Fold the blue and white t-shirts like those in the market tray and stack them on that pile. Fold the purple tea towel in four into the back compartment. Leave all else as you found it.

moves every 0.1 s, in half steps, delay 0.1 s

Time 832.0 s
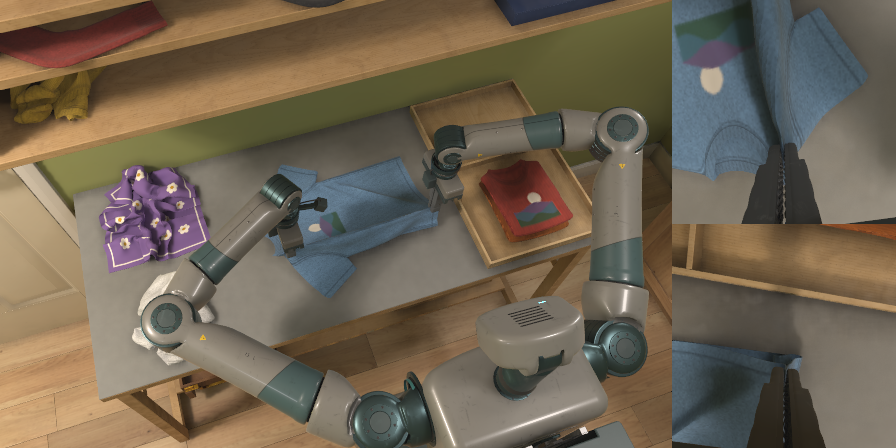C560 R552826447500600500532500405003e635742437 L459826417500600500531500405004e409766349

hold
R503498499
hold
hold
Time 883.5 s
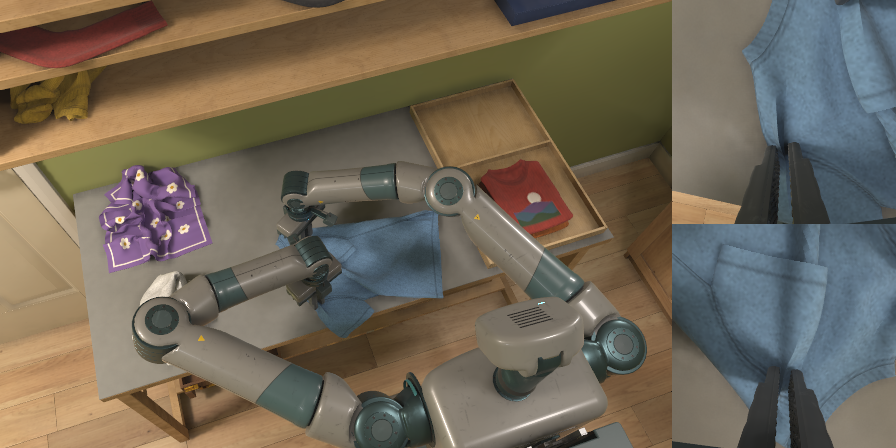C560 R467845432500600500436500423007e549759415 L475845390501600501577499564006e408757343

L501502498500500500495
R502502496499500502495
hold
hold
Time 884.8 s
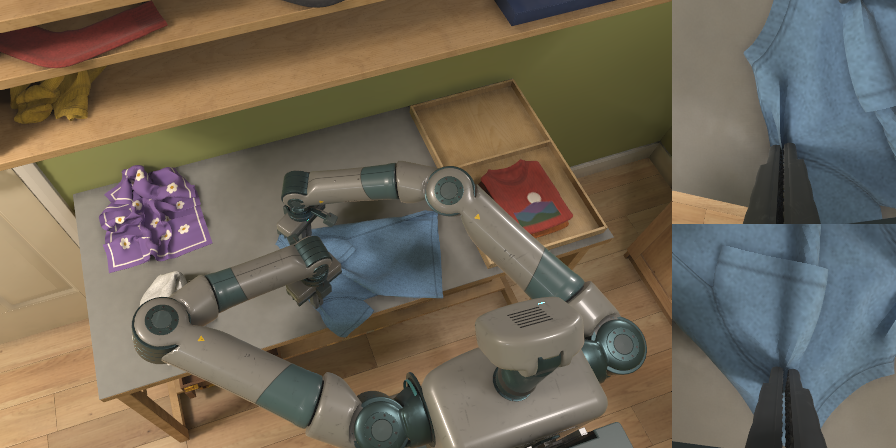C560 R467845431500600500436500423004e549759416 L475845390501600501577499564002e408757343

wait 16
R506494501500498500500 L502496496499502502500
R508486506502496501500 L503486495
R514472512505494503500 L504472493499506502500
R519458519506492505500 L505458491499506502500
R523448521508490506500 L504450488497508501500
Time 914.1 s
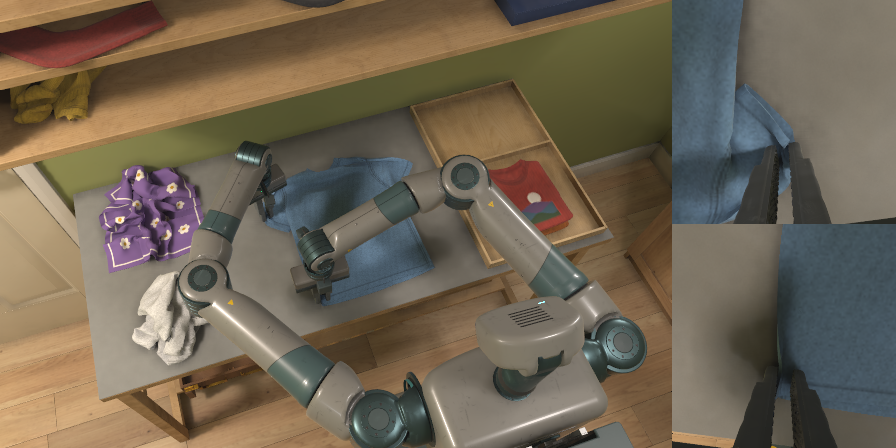C560 R478845394501600500596499529015e556760422 L441845454500600500415500447012e422775371

hold
L504502497500500500497
hold
R501504498500500500495
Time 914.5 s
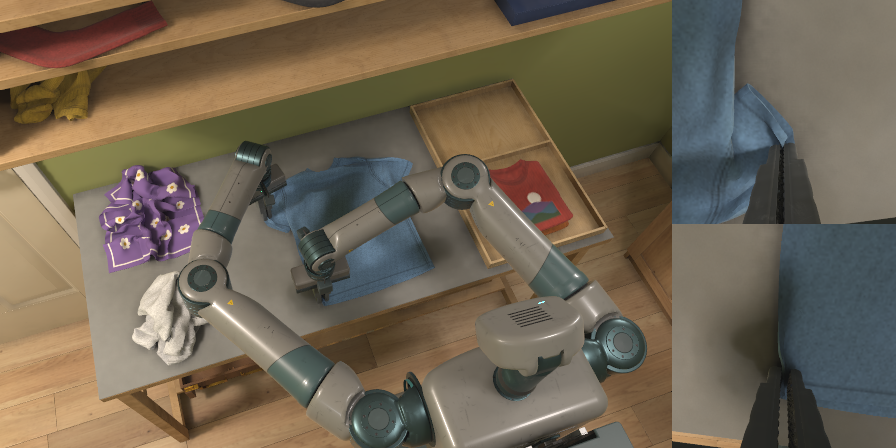C560 R478845394500600501596500529008e556760422 L441845454500600500415500447002e422775371

hold
R501502498
L501504498
hold
hold
L503502499
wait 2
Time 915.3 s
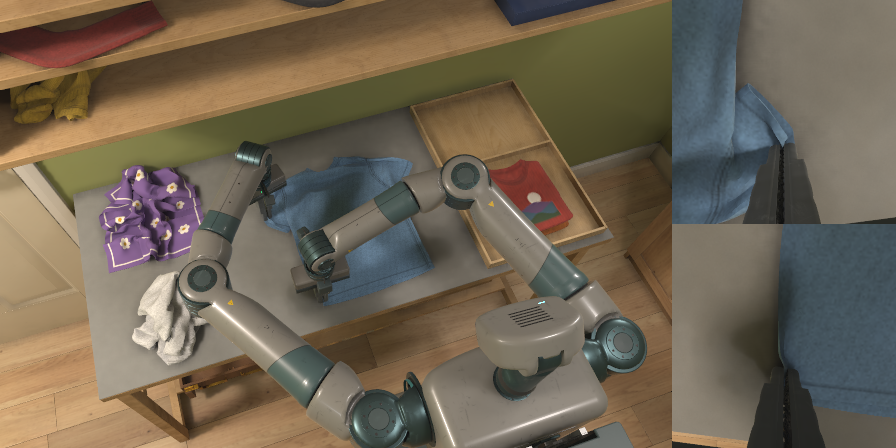C560 R478845394500600501596500529003e556760422 L441845454500600500415500447002e422775371

R501504498
hold
R501502498
hold
L502504496
hold
hold
L503502499
hold
R503504499
hold
R501502498
L502504496
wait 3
R501504498 L503502499
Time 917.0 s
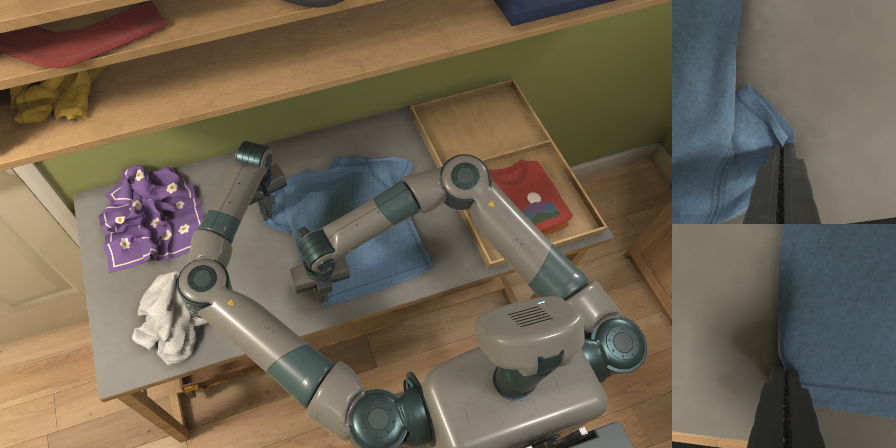C560 R478845394500600501596500529003e556760422 L441845454500600500415500447002e422775371

hold
R501502498
hold
L502504496
hold
hold
R501504498 L503502499
hold
R501502498
L502504496
hold
hold
hold
hold
R501504498
hold
R501502498
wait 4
R501504498 L503502499
hold
R501502498
L502504496
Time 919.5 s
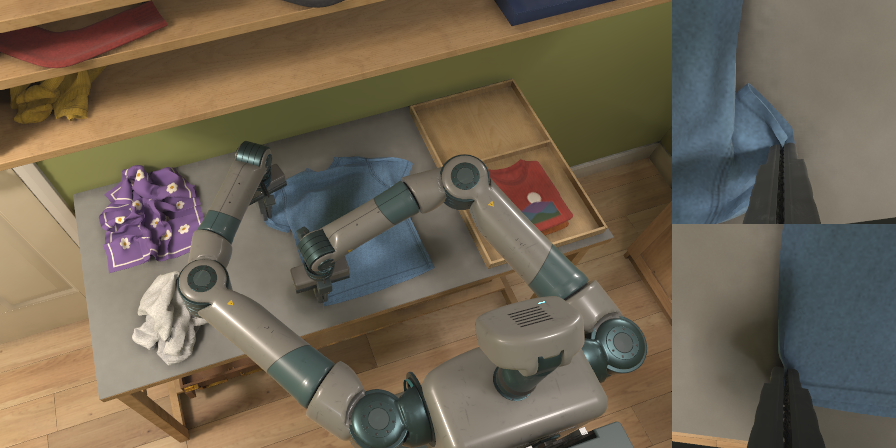C560 R478845394500600501596500529003e556760422 L441845454500600500415500447002e422775371

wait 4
R501504498
hold
hold
R503498499 L500488500500504500500
R503492499499498502500 L498472504500510500500
R505484498499496502500 L495448509500516500500
R510476498499496502500 L499428511499520502500
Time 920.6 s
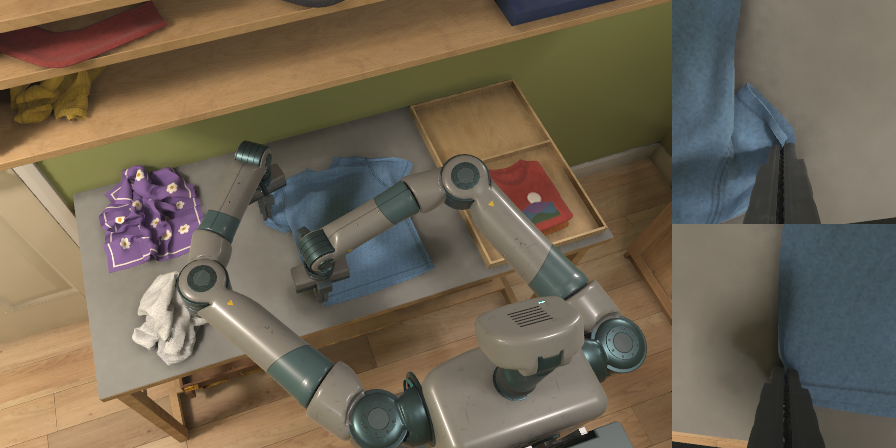C560 R478845394500600500596500530003e557759422 L440844454500600500414501449002e422774371

R515470501497496505500 L508420511497520505500
R519470503495496509500 L520424513495516509500
R523472503495496513500 L541432517495512513500
R529476506494496515500 L559440521493510517500e553460550
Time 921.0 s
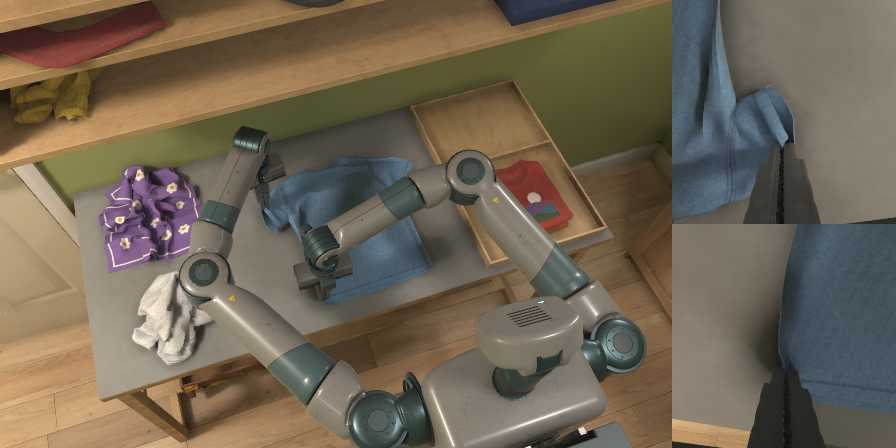C560 R480841394497600499595503532003e562757425 L442832456498600499409497459002e426768375

R531478505493498517500 L574452523493508519500e562460555
R535482507493498519500 L580464524493506519500
R535486507493498519500 L583478523494504520500
R535490507494500520500 L582490525493502521500
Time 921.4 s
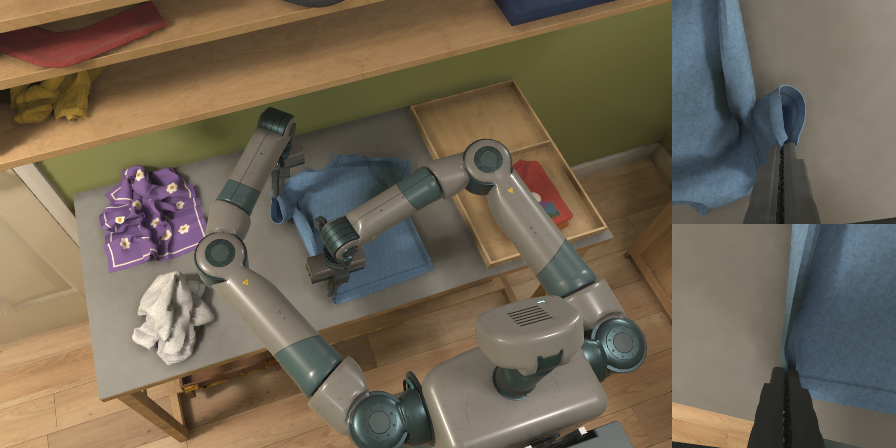C560 R485838395487599496593514533003e572757431 L453825460488599496408487463002e436762383

R533492506493500521500 L583494523493502521500
R533494506493500521500 L583498523493500521500
R535496507493500521500 L583498523493500521500
R532496508493500521500 L583498523493500521500
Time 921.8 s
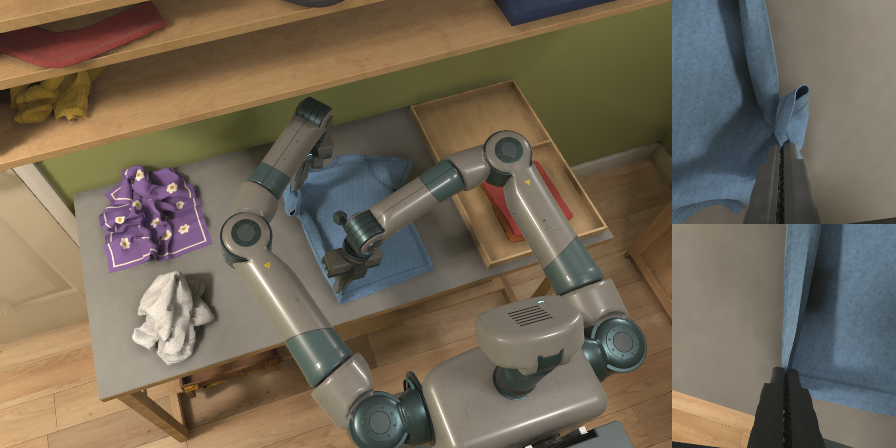C560 R489837396477597493592524532003e581758436 L464824464478597493410476464002e445761390

R533498506493500521500 L581502522493500521500e600498554
R531500505492500520500 L579508521495500522500e602500551
R529502504492500520500 L576518519495500522500
R528506503494500520500 L574530518496500521500e606516548
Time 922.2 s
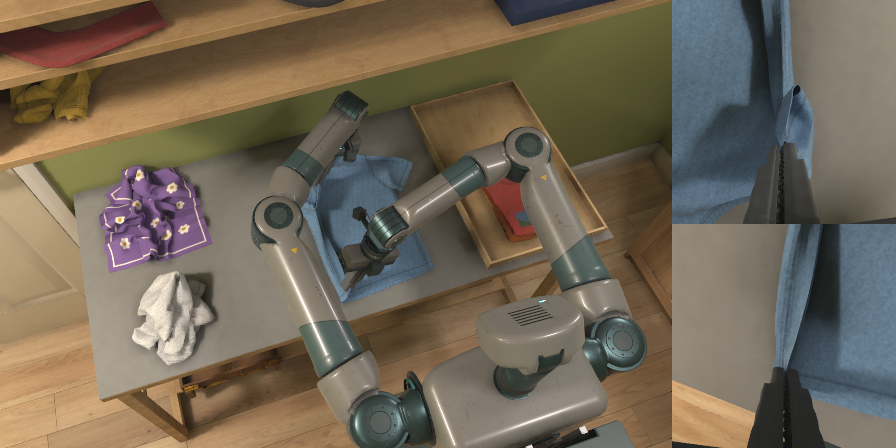C560 R495837398464593489587537531003e596763441 L479825468465593489414463465002e464760401

R526508502494500520500 L572540517494502520500e610518544
R523510503494500520500 L570546516494502520500e616524542
R523510503493500521500 L568548517493502521500e619536535
R522510505493500521500 L563548517495500522500
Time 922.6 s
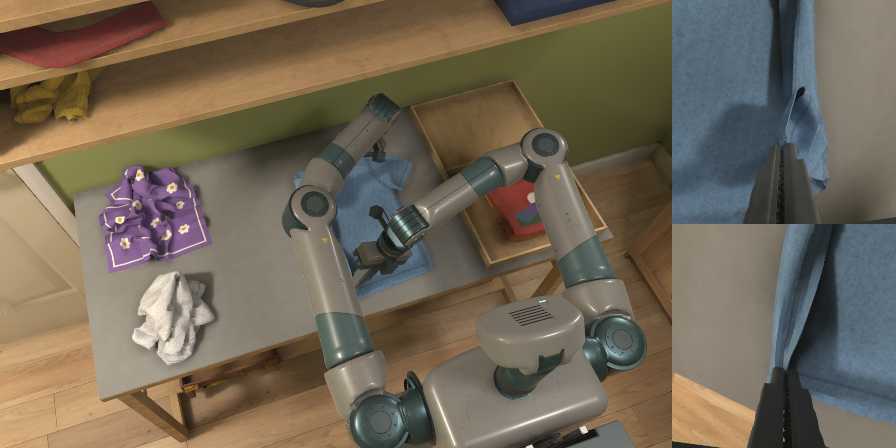C560 R499838398454588486583548530003e607769444 L490831471455588486418453467002e481763407

R519510503494500520500 L552542513495500518500
R514508503494500515500 L538532509497500514500
L523518503
hold
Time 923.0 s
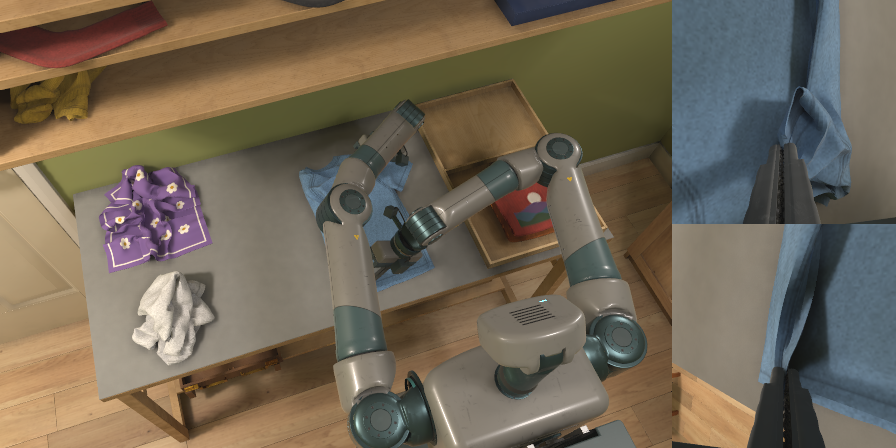C560 R502840399445582483577557528003e616776445 L499838473446583483424444468002e495770410

hold
hold
hold
hold
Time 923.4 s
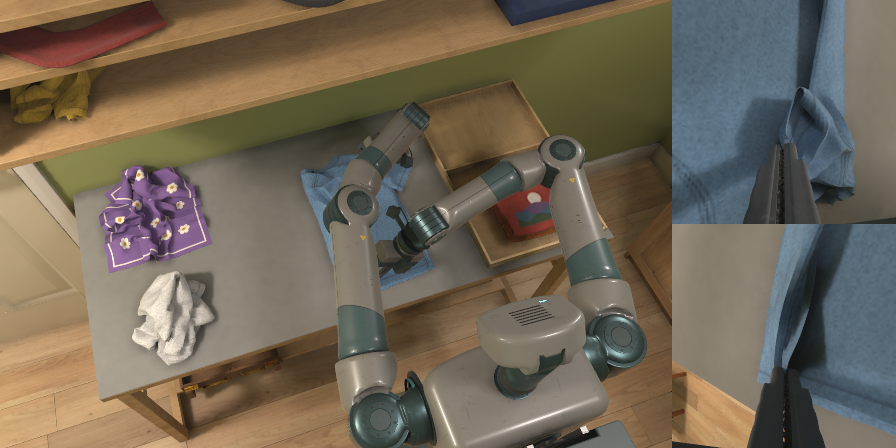C560 R502840399445582483577558528003e616776445 L499839474445582484424443469002e496770410

L499498497
hold
R497500496 L497498496
L496498495
hold
L497498496
hold
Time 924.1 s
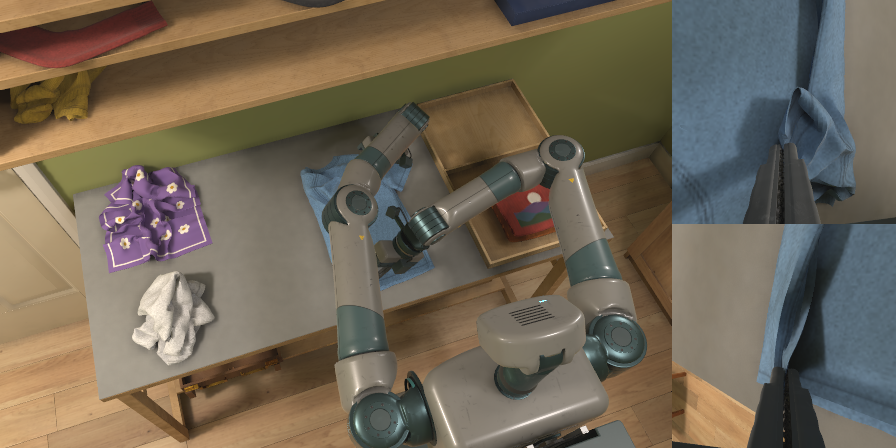C560 R502840399445582483577558528003e616776445 L499839473445582484424443469002e495770410

hold
R501500498 L489502499
R503502499502500501516 L482504500499500502516
R504502500e507498499 L479504501
R507500499501500498514 L486502502500500500525e504508500
R512492502502500492500 L497494501504500493500
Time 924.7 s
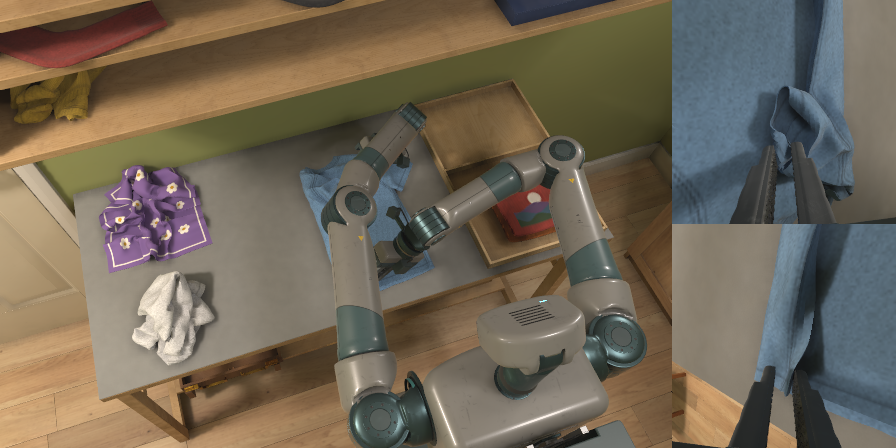C560 R502841399444582483577558528028e616776445 L496840474445582483424443469028e495772410

R516480504505500487500 L510480503505500487500
R526468507508500480500 L526464502507500479500
R532454508509498473500 L536448505508498475500
R534448509508498475500 L537442506508498477500
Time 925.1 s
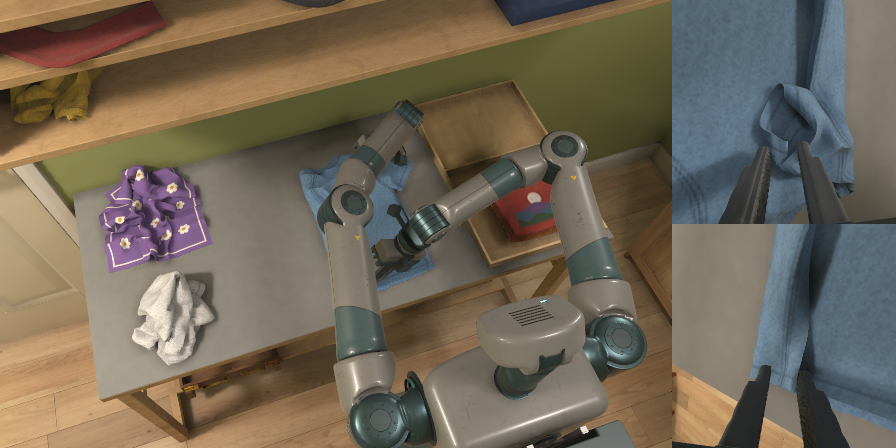C560 R506838400451586486581551529028e615767444 L498837475451586485420449468027e492767409

R529452504507498479503 L536448505507500481503
R521470502 L523466503504500488500
R511484501
hold
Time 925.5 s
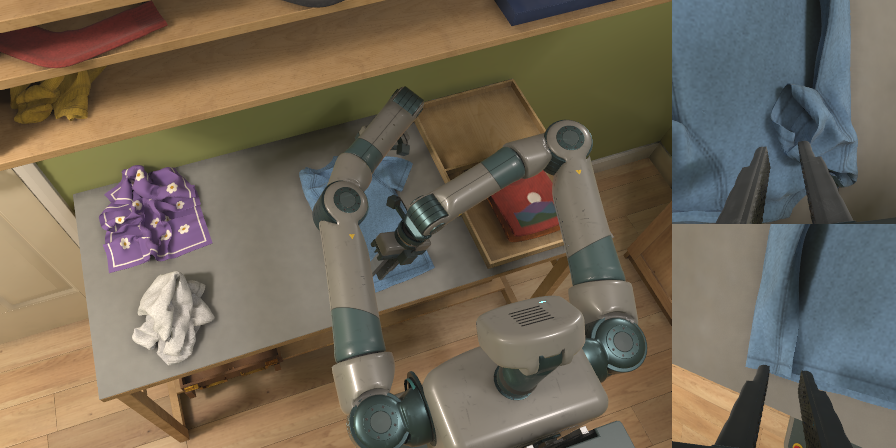C560 R510831401460591488585541532031e614759443 L504829476460591488416458466030e491763409

hold
hold
hold
hold
hold
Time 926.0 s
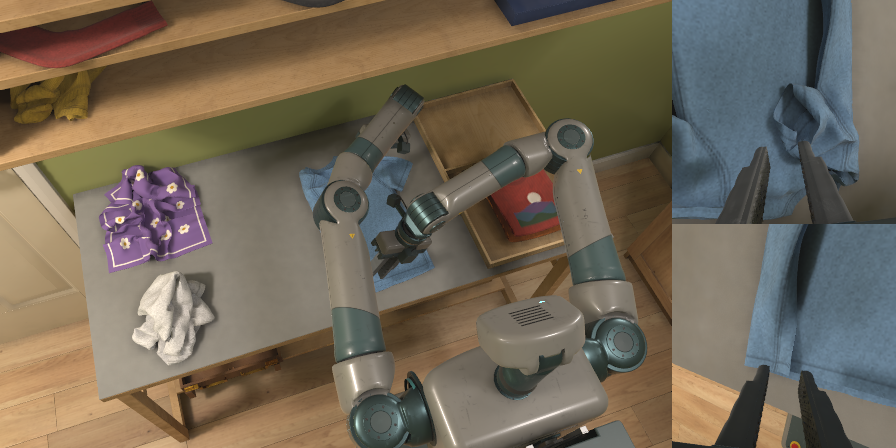C560 R510831402461591488586541532031e613759443 L504829476460591488416459466030e491763409

R520496506501500498500 L493496487502500496500
R543492513503502495500 L483494476504500493500
R578486527505502491500 L472490458505500487500
R603484536504502488500 L467486442505500482500e390476470
R617482545503502486500 L465486432506500480500
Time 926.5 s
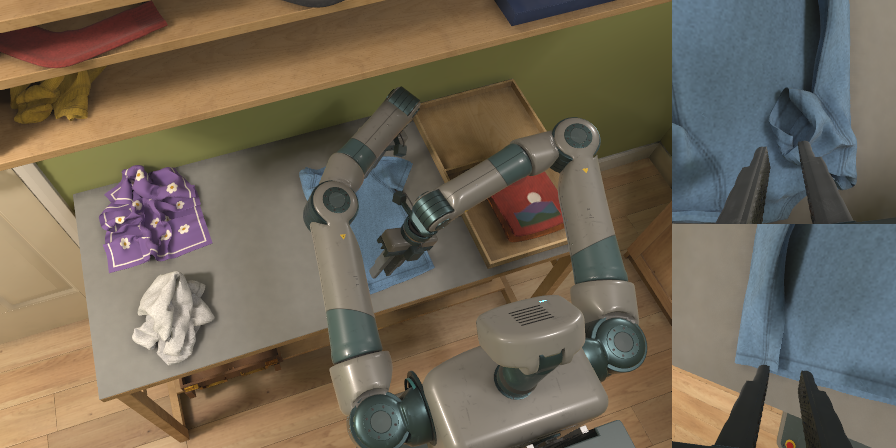C560 R518829404463592490587538531031e622757443 L501829473464593490414463465030e478761406

R618484550504502484503e603480488 L471486426507500479503
R610486553505502482500e595480486 L478490425505500478500
R600488554505500482500e578484484 L484490426505500478500
R590490553505500482500e568490486 L494492425505500478500
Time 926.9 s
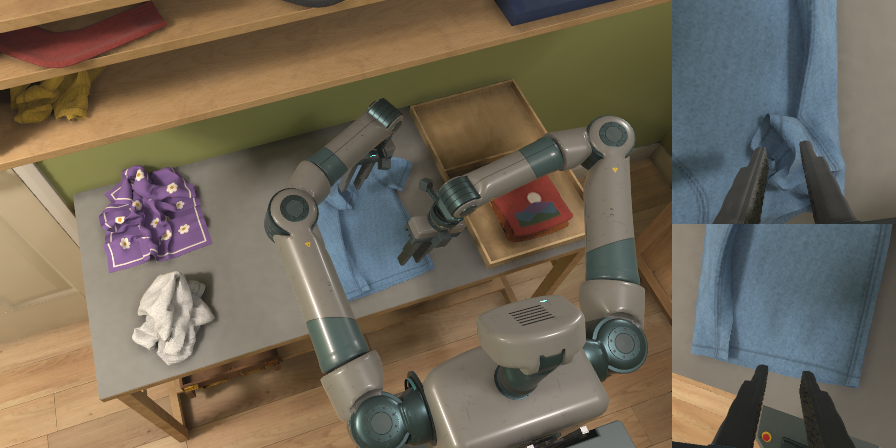C560 R537827412471595492590530531034e639754440 L496827461475597494410474464033e459758398

R579492557505502482500e554492487 L503494425505500478500
R566494559505502482500e541492490 L511496422503500481500
R554498566505502482500 L520498422502500483500
R543500581505502482500 L529502418503500486500
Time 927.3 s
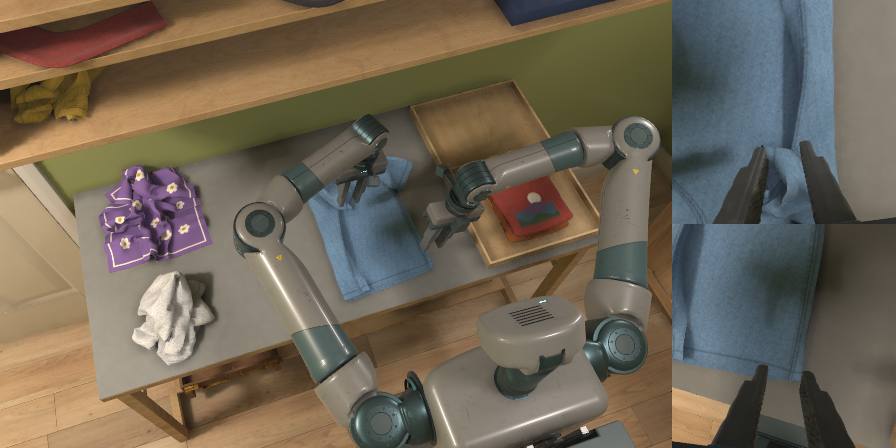C560 R548826420478597494592522531034e646753438 L496826451485599497408484464033e448758392

R535502597507504483500 L537502416502500488500
R526502615507504483500 L542504411501500489500
R516502625506504485500e477502506 L547504409501502489500e473504479
R506504632506502485500 L552506412502502488500e478504482
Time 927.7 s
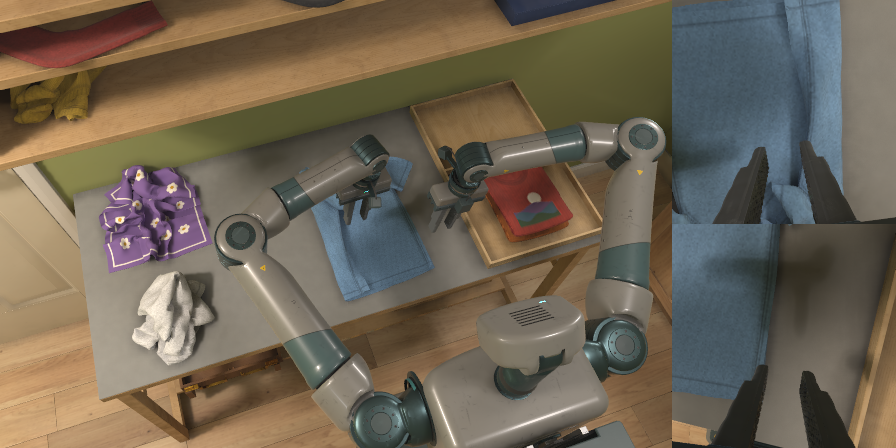C560 R555826438489599497595512530034e647753438 L502827436492600499407492464033e439759386

R497504631507502483500 L552508417502502488500
R486506626506502485500 L554508427501502489500
R479508618506502488500 L556510436500500491500
R474512611505502491500 L564512450
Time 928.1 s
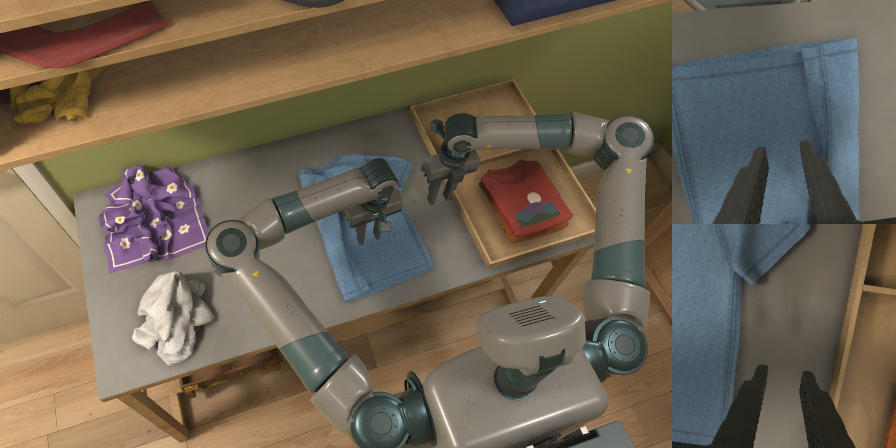C560 R555827459497600498596503529034e638754440 L510828423498600500406498465033e437759384

R468514605 L577516461
R464518601e422520511 L595520473
R460524599 L609524482
R455530596 L622528491e598506567
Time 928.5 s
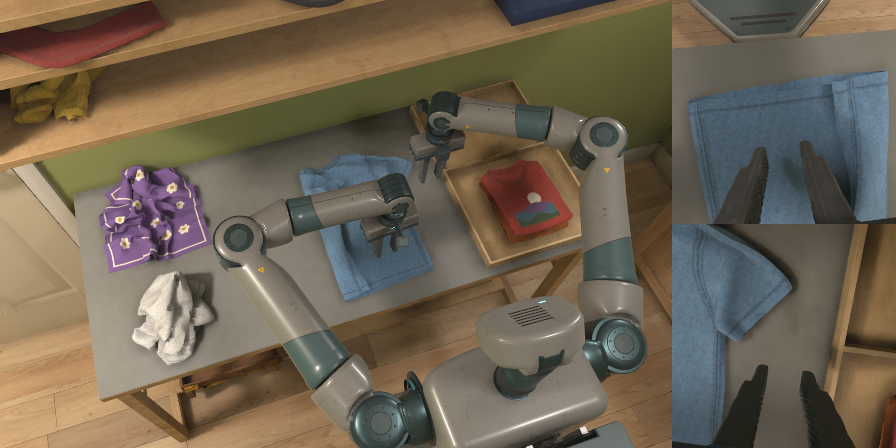C560 R550830476500600499596500528034e626757443 L523831418500600500407500464033e445760390

R450532591 L628528497
R451528576 L614524503
R459522558 L590520504
R474512534 L555512504
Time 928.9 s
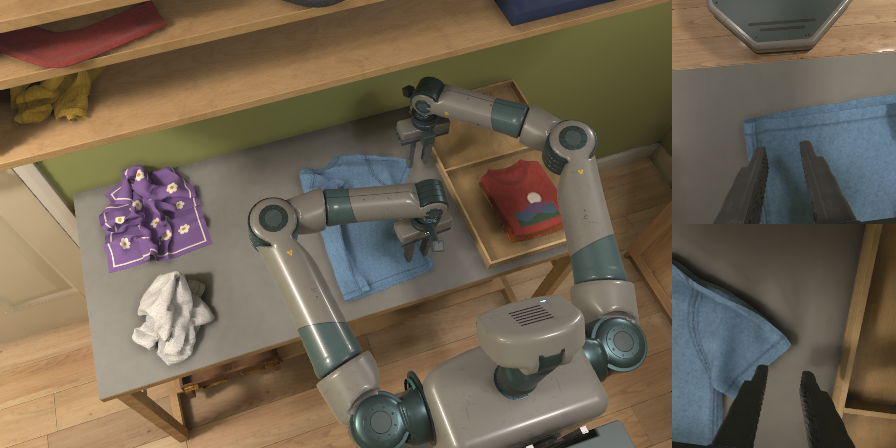C560 R543835491500600499596500528034e612763443 L542836417500600499407499464033e462761400

hold
hold
hold
hold
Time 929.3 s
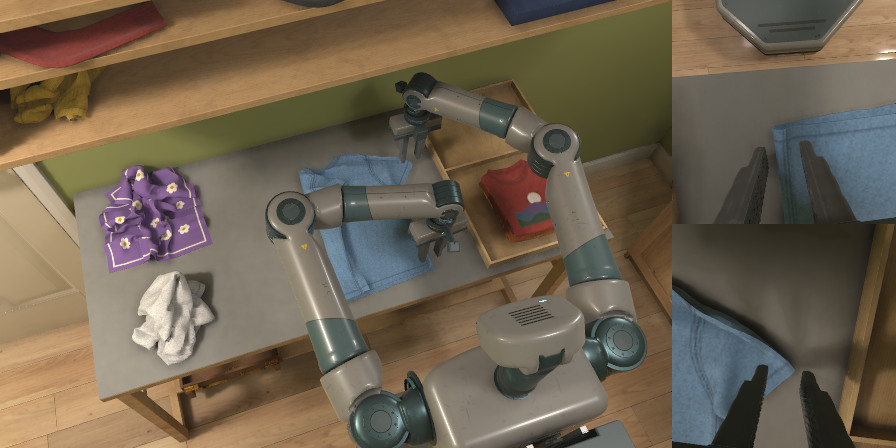C560 R541836494500600500596500529034e609764443 L547837418500600500407500464033e465762401

hold
R499506497 L499504497
R497512496 L497510496
R496524498 L496520495
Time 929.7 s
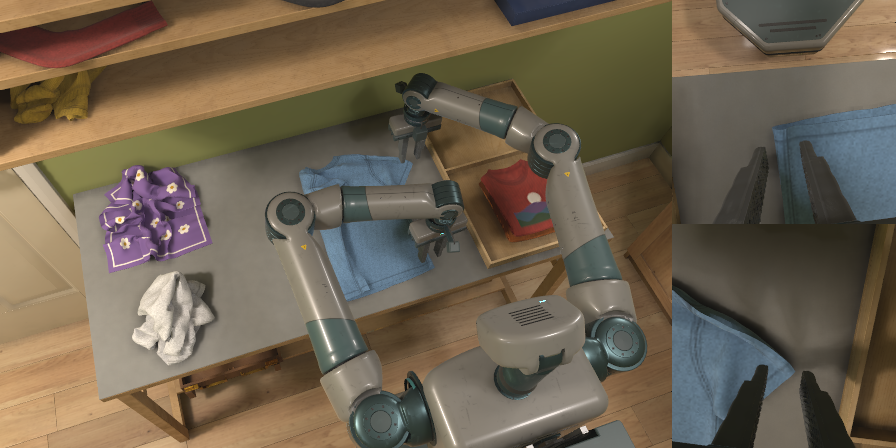C560 R540837494500600500596500529034e609764443 L547837417500600500407500464033e464763401

R495530497 L494528495
R496534498 L496532495503502499500
R497532496 L497530496
R499526497 L499524497
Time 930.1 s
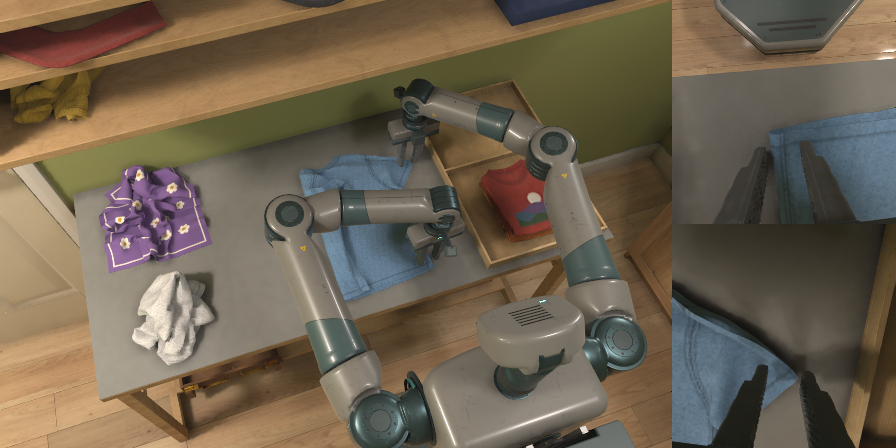C560 R540842494500600500596500528034e609767444 L546842417500600500406501465033e463766401

R499518497 L499518497500500500500
R501510498
hold
hold
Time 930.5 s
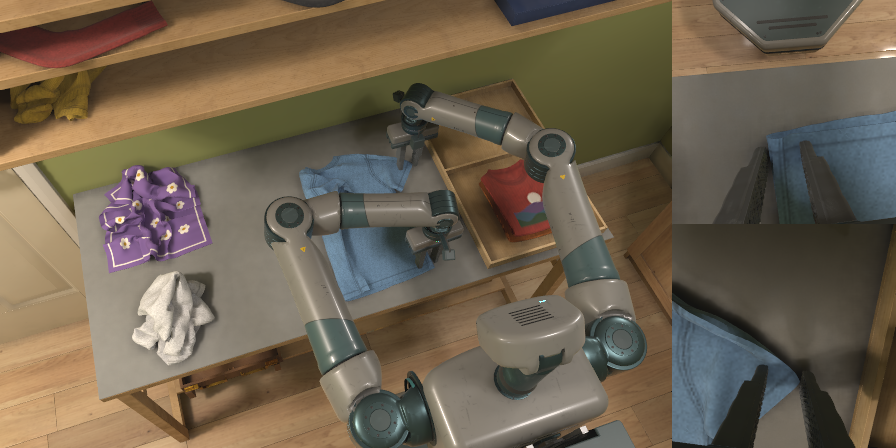C560 R540845494500600500596500529034e609768444 L546845417500600500406501465033e463768402

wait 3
R499500497 L501500498
R499502497
R499504497 L501502498
R501504498 L499504497
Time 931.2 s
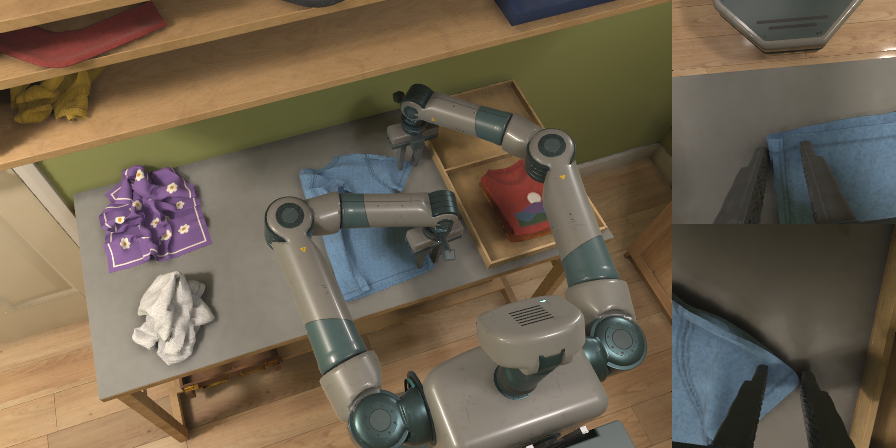C560 R540845494500600500596500528034e609769444 L546845417500600500406501465033e463768402

R501506498 L499504497
L499506497
R501506498500500500494 L501504498500500500494
hold
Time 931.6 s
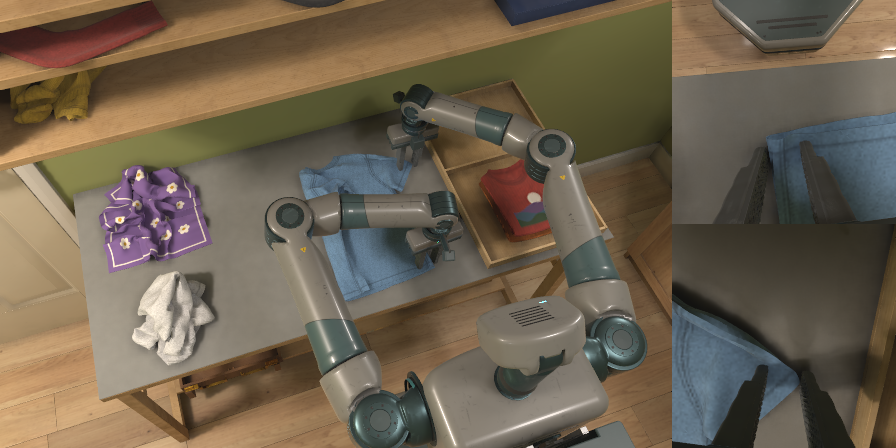C560 R540845494500600500596500529032e609769444 L546845417500600500406500465028e463768402

R501504498
hold
hold
hold
L500502500
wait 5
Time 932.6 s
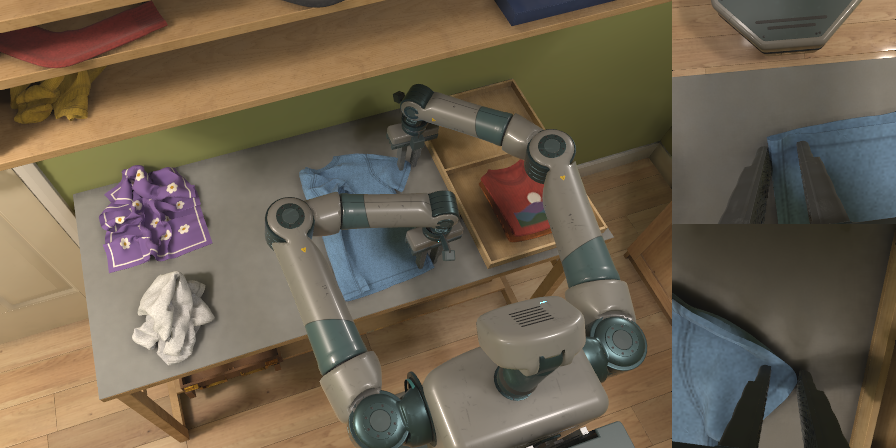C560 R539845494499600500596501529028e609769444 L546845417500600500406500465028e464768402

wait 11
L501504498
hold
L501502498
hold
hold
hold
hold
hold
hold
hold
hold
L501504498
hold
hold
L501502498
hold
R501506498
hold
hold
R504504497
L500504500
hold
hold
L501502498
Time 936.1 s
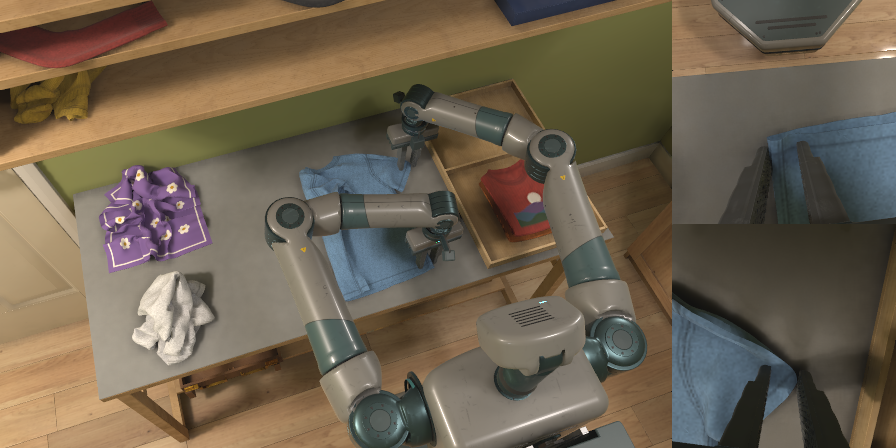C560 R539845494499600500596501529028e609769444 L546845417500600500406500465028e464768402

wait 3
R501506498501500498493 L501504498501500498493
hold
R503504499501500498497 L501502498
R503504499501500498490
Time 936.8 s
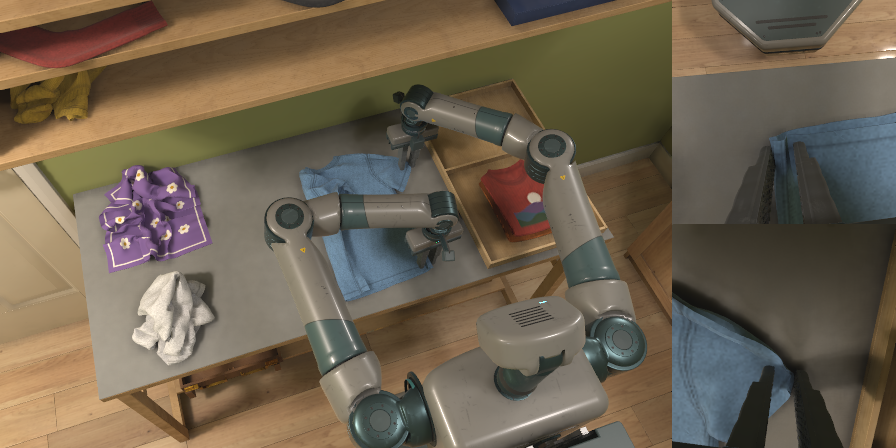C560 R539845494499600501596500529018e609769444 L546845417500600501406500465021e463768402

R505504498499500497496 L503502499500500500493
R505506498
L503504499500500500497
R503504499500500500497
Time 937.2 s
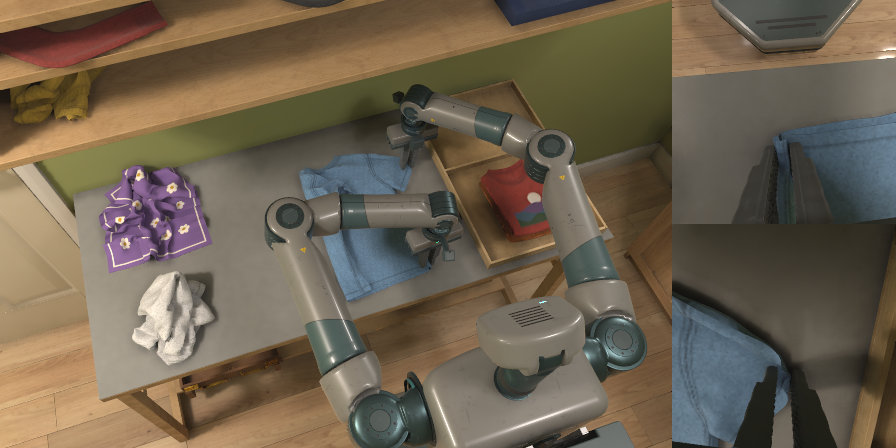C560 R539845494500600500596500529015e608769444 L546845417500600500406500465012e464768402

hold
L502502501
R504506497501500498497 L502502501501500498497
R504504497501500498497
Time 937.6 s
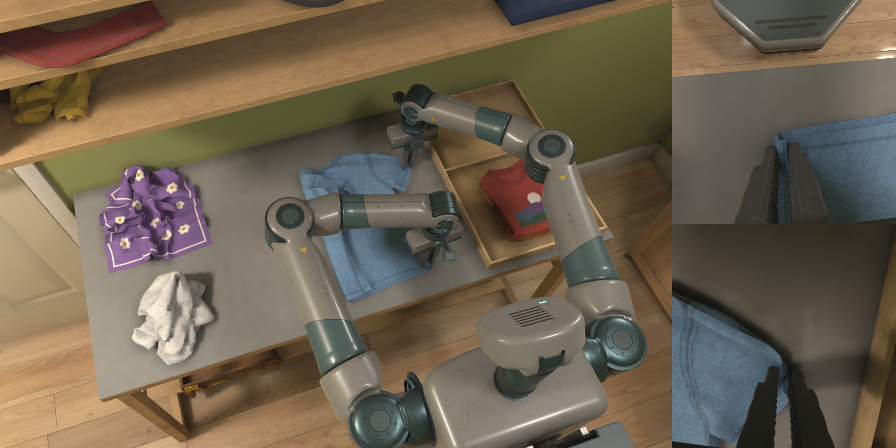C560 R539845494499600500596501529009e609769444 L546845417500600500406500465008e464768402

R504504497501500498497
hold
R503506499498500499505 L501504498500500500500
L501502498
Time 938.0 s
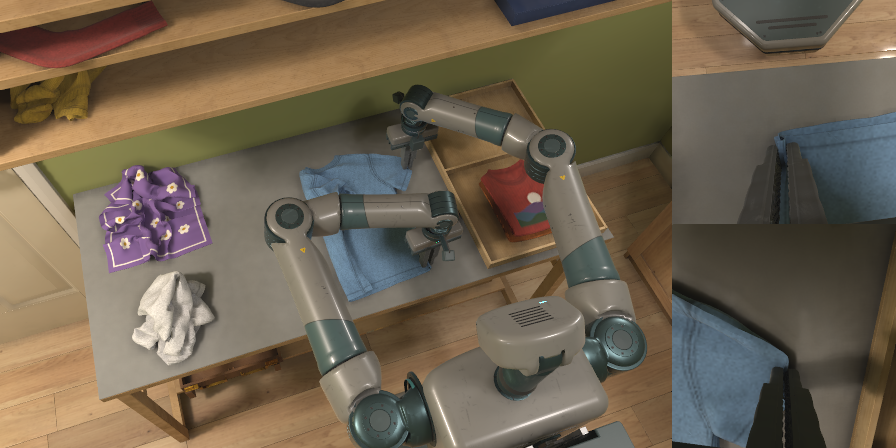C560 R539845494499600501596500529004e609769444 L546845417500600500406500465008e463768402

R504504497500500500495
R504504497501500498500 L503502499500500500495
hold
L503504499
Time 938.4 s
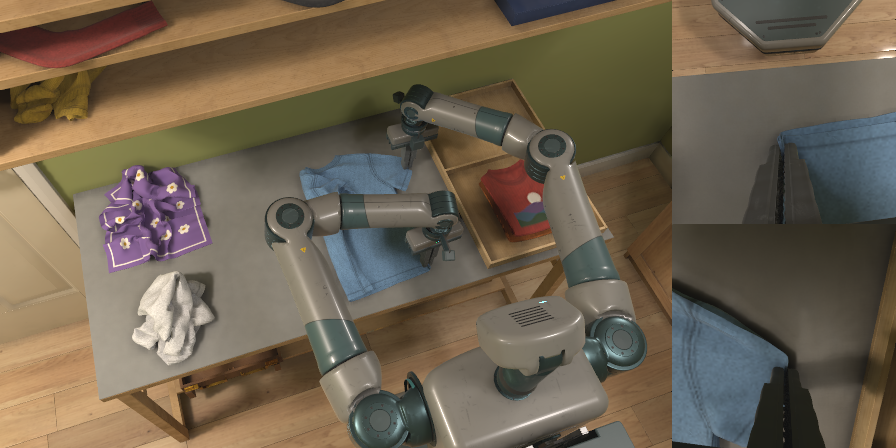C560 R539845494500600501596500529003e609769444 L546845417500600500406500465003e464768402

hold
L501502498
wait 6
R503492499502500501500 L501498498
R501476498504500500500 L500492500503500499500
R495452497508500502500 L496482498504500500500
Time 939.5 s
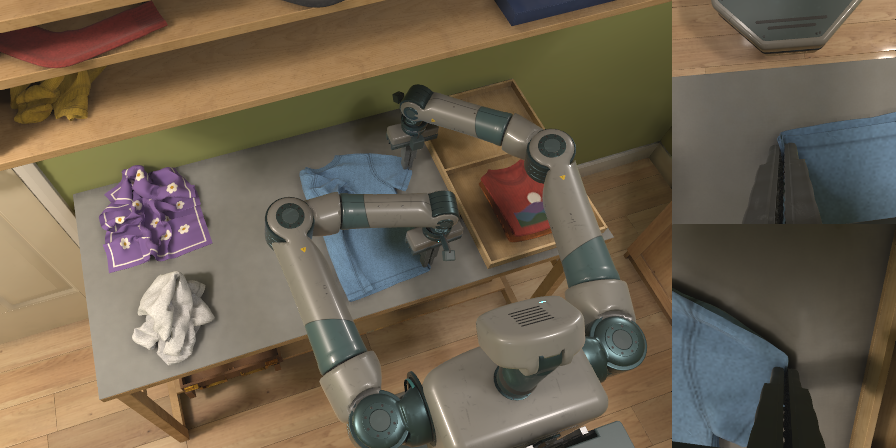C560 R539845494500600501596500529003e609768444 L546845417500600500406500465003e464768402

R485430494511500501500 L493474496506500501500
R473422491515500501500 L488470494510500498500
R461426489518498500500 L483470493513500493500
R446436483519498498500 L479474493514500487500
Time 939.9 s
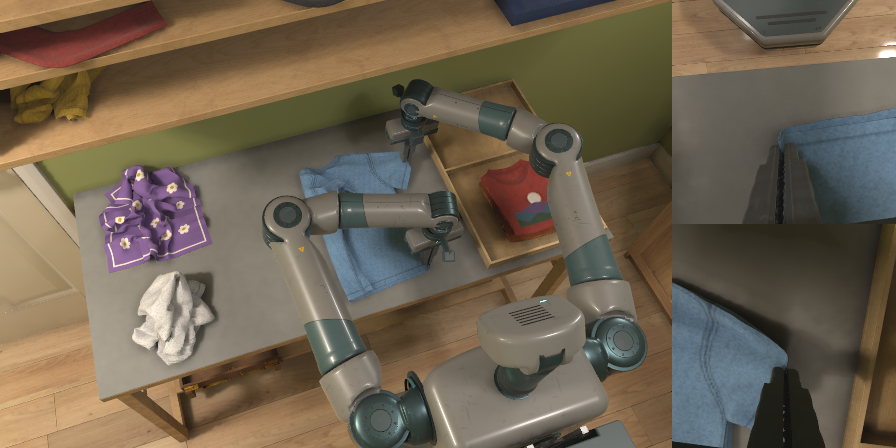C560 R536834493499600509596498529003e610761443 L545841417501600505406503465003e461765400

R434444479520496497500 L474474493515500485500
R424456476521496495500 L472478490515498485500
R423468476522496496500 L470482489515498485500
R421484475522496496500 L470486489515498483500
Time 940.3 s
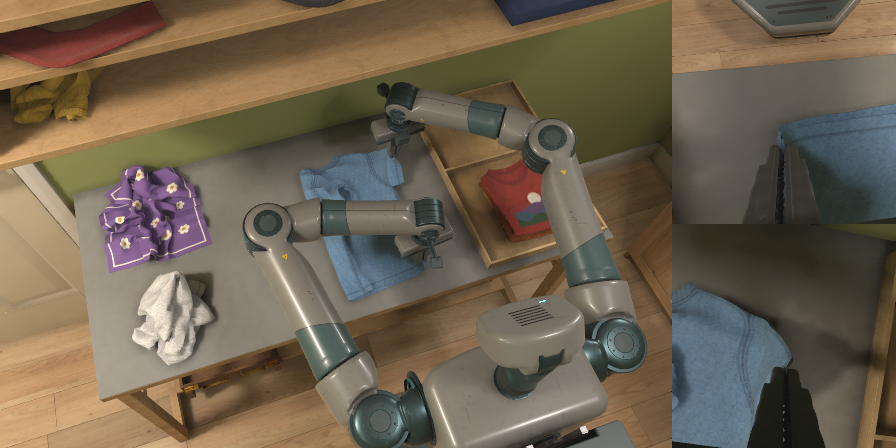C560 R525826490501598520595493530003e601755441 L540838416509599513407513465003e451765395

R419492474522496496500 L467490490515498483500
R418498475523496494500 L467492490517498484500
R416498475523496494500 L465494489517498484500
R418498475523496494500 L467494490517498484500
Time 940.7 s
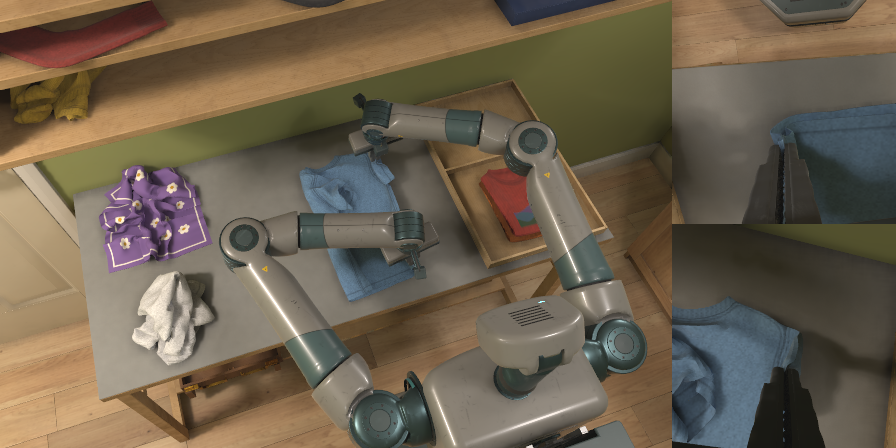C560 R511826487504595532594486531003e589754437 L535836414518596522409525466003e439768387

R421500475522494496500 L467496490515498483500
R423508476521494495500 L469500491515496485500
R427518476519494494500 L470504489513496484500
R429530477519494494500 L470508489513496484500
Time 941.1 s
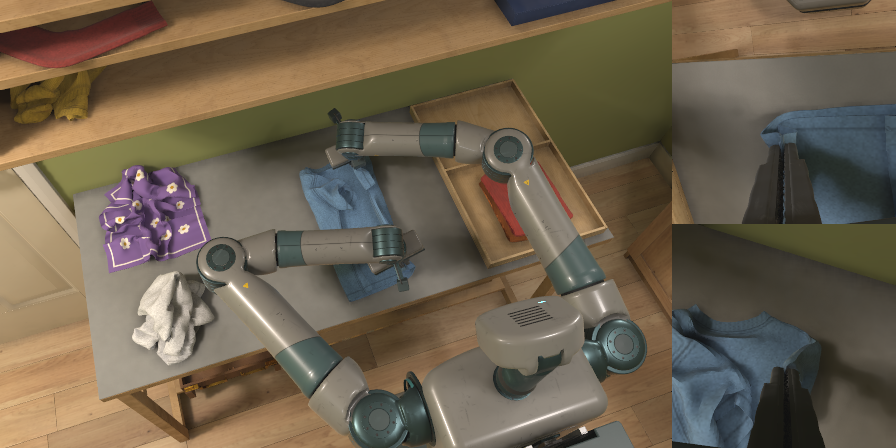C560 R498827483506590543593479532003e576754432 L529836413526592531413536467003e429772378

R431540477519494494500 L470512489514498482500
R431544477517494493500 L472514490514498482500
R435544478515494492500 L475514492512498481500
R445536480513494493500 L480510494510498485500
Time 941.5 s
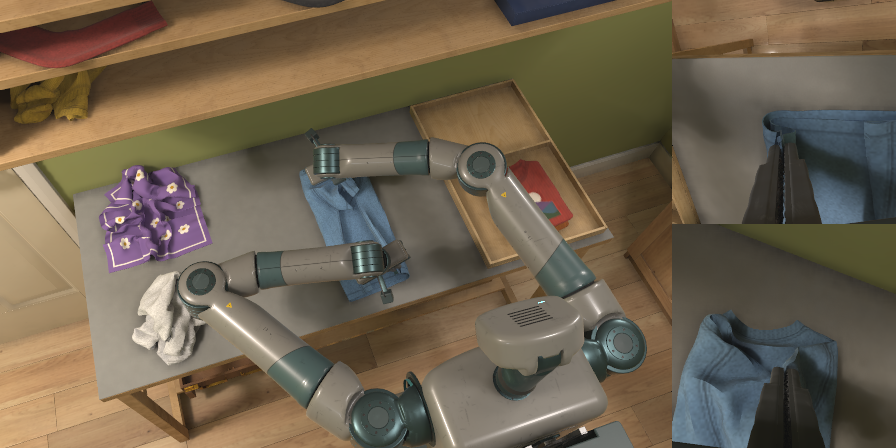C560 R488833480508586550591473532003e567758428 L525838412533587537417545468003e421778370

R460530486509494496500 L487508495506498488500
R477516492
L498502499
hold
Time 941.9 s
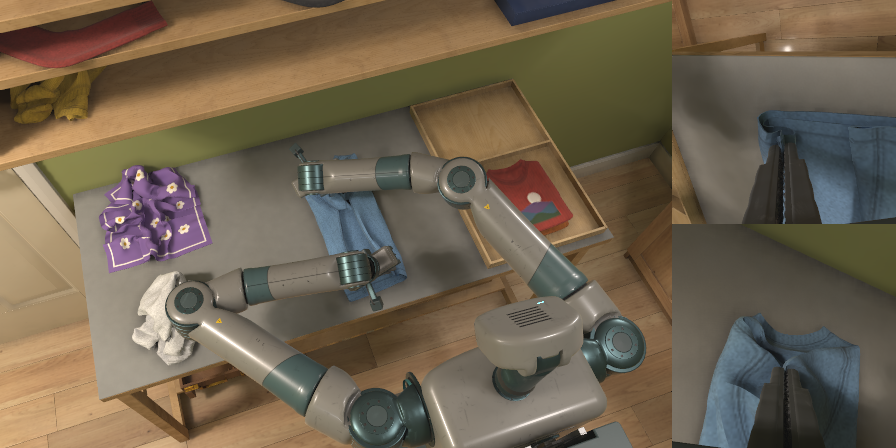C560 R481838478509583555589469533003e557763423 L522840411539583540420552469003e415783362

hold
hold
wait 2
R505498498 L507498499
hold
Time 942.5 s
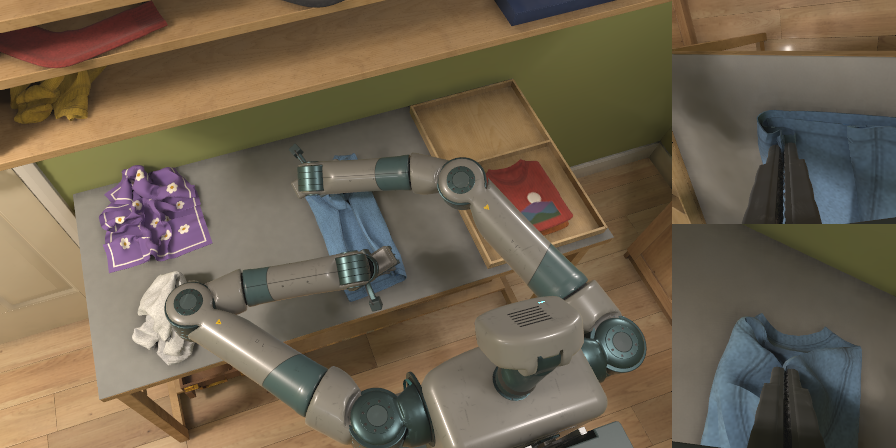C560 R481838478509583554589469533003e557763423 L522840411539583540420552469003e415783361

hold
hold
hold
R497484496 L501498498
R490476493
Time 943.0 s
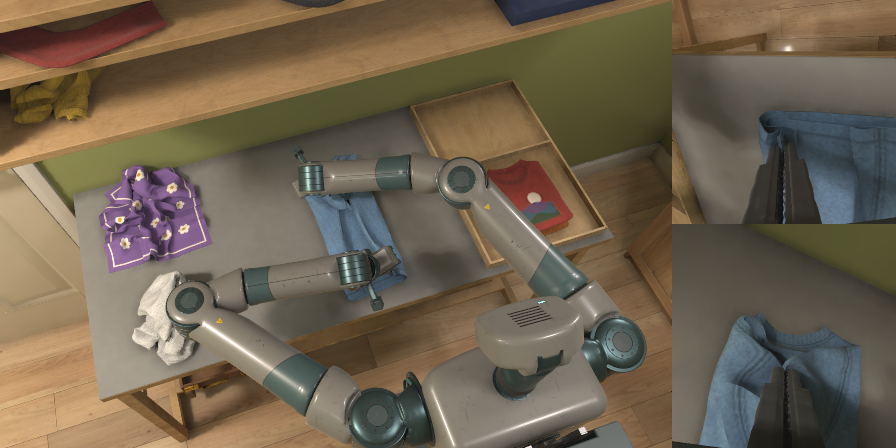C560 R481838478509583554589469533003e557763423 L523840411539583540420552469003e415783362

R477478488 L498500499
R466492482500500500519 L496502498502500501518
R468502483 L495502497
R477506488500500500514 L494500495499500502519
